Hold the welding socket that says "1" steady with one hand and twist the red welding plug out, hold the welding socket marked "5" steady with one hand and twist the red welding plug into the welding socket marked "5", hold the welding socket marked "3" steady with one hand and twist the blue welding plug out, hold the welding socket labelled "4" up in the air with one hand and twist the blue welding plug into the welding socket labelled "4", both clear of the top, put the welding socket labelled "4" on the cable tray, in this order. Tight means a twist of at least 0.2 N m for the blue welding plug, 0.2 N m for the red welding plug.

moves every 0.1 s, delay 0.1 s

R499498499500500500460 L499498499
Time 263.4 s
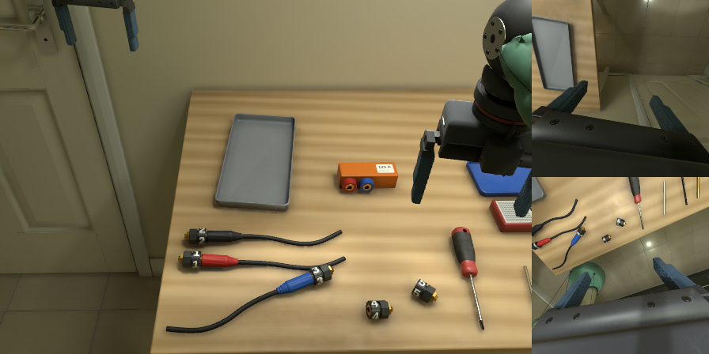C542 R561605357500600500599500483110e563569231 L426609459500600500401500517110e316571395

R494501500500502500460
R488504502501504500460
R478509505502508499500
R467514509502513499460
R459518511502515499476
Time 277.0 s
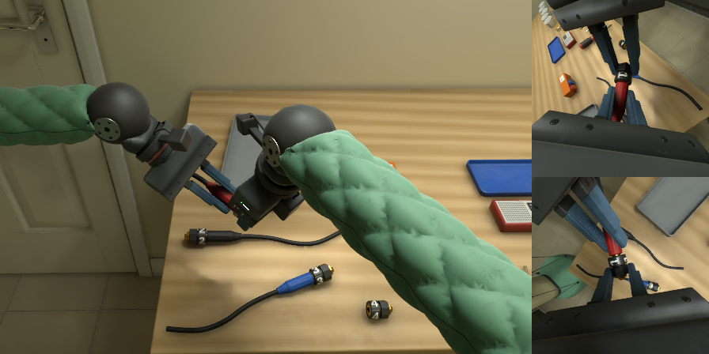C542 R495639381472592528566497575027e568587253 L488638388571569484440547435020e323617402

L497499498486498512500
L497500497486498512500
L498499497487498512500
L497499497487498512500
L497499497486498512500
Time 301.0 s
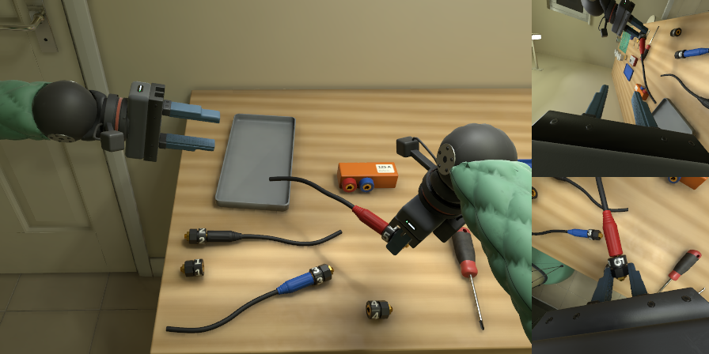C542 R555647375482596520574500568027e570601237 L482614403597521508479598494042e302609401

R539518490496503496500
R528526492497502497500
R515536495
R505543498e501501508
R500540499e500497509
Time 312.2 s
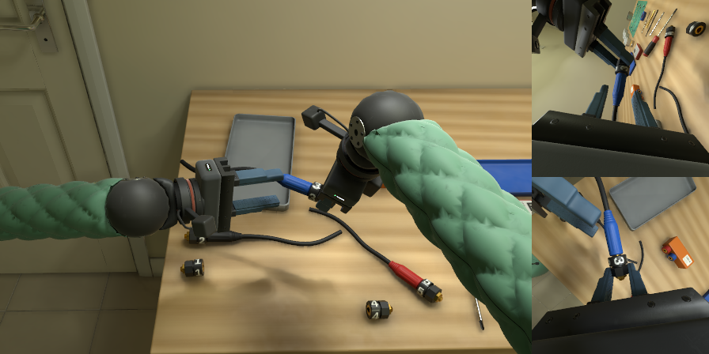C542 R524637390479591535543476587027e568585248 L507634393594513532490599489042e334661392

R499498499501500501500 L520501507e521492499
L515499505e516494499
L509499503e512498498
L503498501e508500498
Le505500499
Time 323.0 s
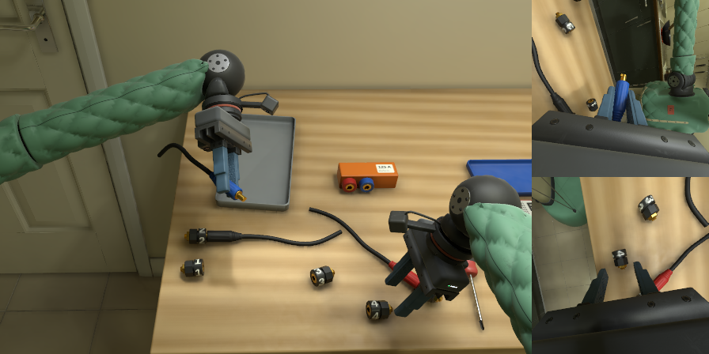C542 R551669364463593497491500600047e571603240 L485639394510548413455424454020e365632391

R495514499
R497505499
hold
hold
R499498499500500500460
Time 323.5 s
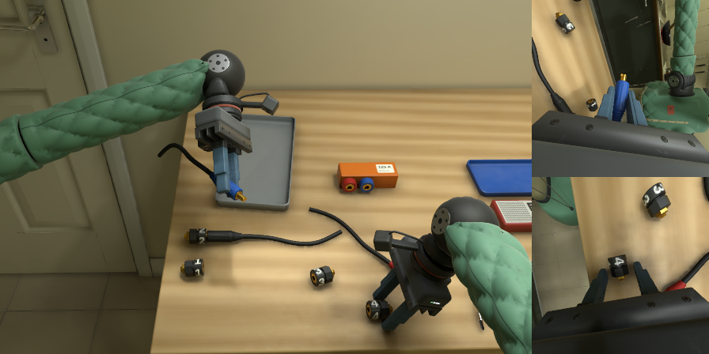C542 R549678364463593497491500600047e571603241 L485639394510548413455424454020e365632391

R499498499500500500460
R499498498500500500460
R499497498500500500473
hold
hold
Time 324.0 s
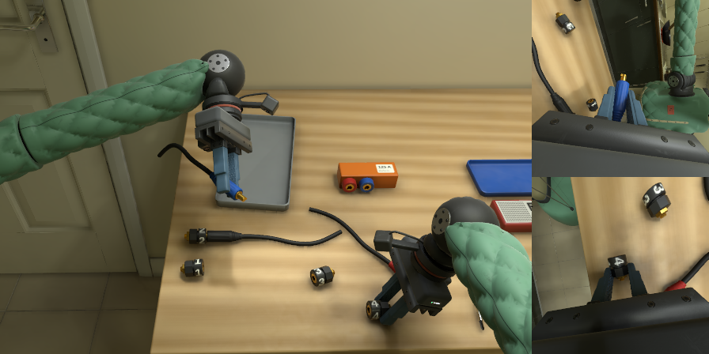C542 R549678364463593497491500600027e571603241 L485639394510548413455424454020e365632391

R499498499
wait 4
R499489498
R499479499
R496467499500501500500
R493459500500503500500e500496503
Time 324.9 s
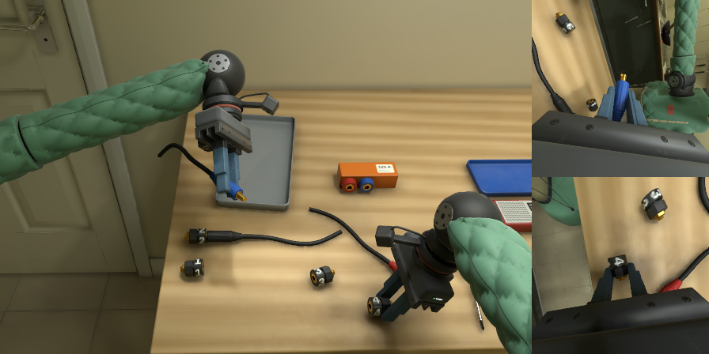C542 R549674364463593497491500600027e571603240 L485639394509548413455424454020e365632391

R485463502501508500500e500497502
R477472504501512500500
R472477507501516499500 L499499499
R469481508501518499500
R468482507502518500500
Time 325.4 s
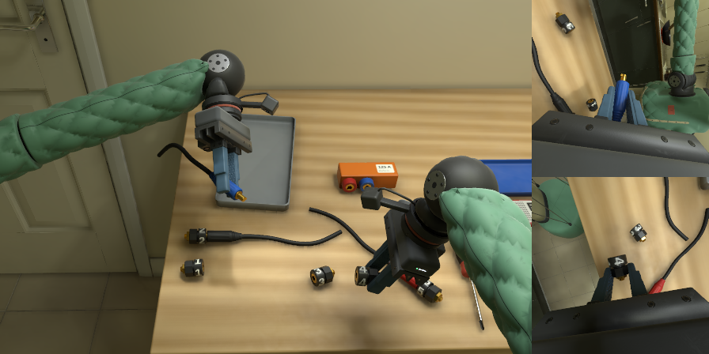C542 R540657367464593505509499600027e571603238 L485639394510548413455424454020e365632391

R468482507502518499500
R469483507501518499500
R469483507501519499500
R468482507502519499500
R469483506501518499500
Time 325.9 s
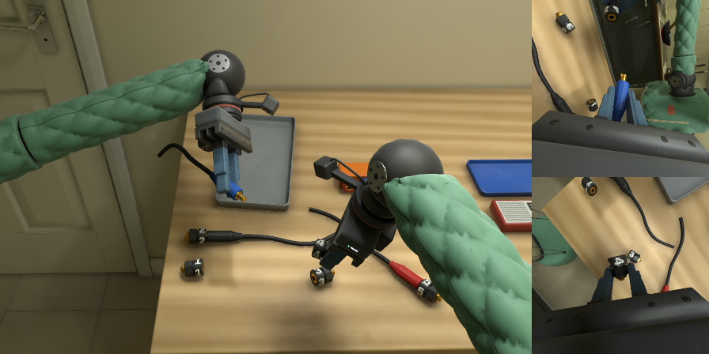C542 R523649371471594519544496590027e570600238 L485639394509548413455424454020e365632391

R471483506501517499500
R472484506501517499500 L500498497
R478487504501513499500 L508499489
R486491502501508499500 L516499481
R493495500500504500500 L517499481
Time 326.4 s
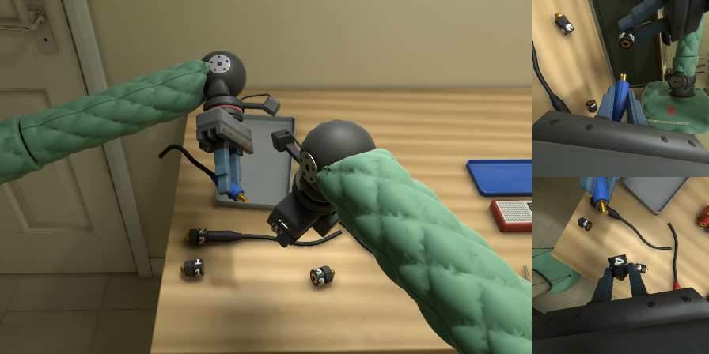C542 R509641375481594528569493572027e569590243 L487639392510547413455424454020e366632391

L512499486
L506499492
R498498500e500502505 L501498496
Re500502505
R498498499 L499498498
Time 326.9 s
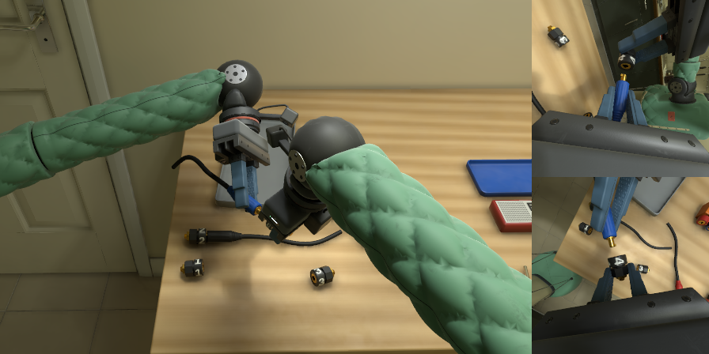C542 R507640376482594529572493569027e569589245 L493640386509548413455424454020e370633389

hold
hold
hold
hold
hold
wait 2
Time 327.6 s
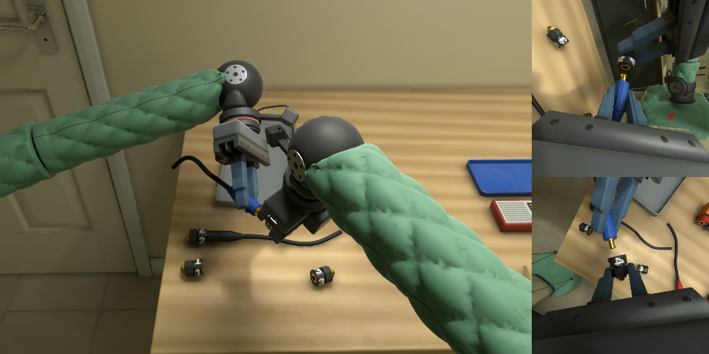C542 R507640376482594529572493569027e569589245 L493640386509548413455424454020e371633389

hold
L500497500501500501500
L502496501501501502500
L504496498
L505497494
L503498493
L502498494
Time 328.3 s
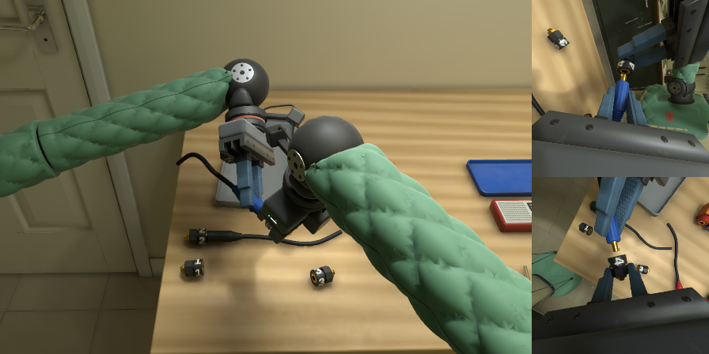C542 R507640376482594529572493570027e569589245 L495639385508548413456423453020e374631388

L502499496
L503499496
L503498495e512495495
L504498493e511491496
R497498500 Le511493496
